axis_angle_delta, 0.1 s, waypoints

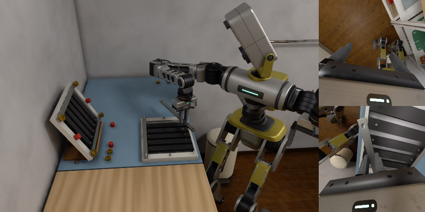R 273 -234 88, 0 0 -100, 94 -33 0, 17. L 300 300 222, 0 0 -100, -7 -100 0, 110. Base. Camera 1129 361 818, -64 -56 -53, -66 75 0

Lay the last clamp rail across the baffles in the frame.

right position: 4.6 7.3 -0.6; rotation: 0.01 -0.01 -1.00 21.5; gripper: 0.0
left position: 0.0 -0.1 0.1; rotation: -1.00 0.08 -0.01 0.1
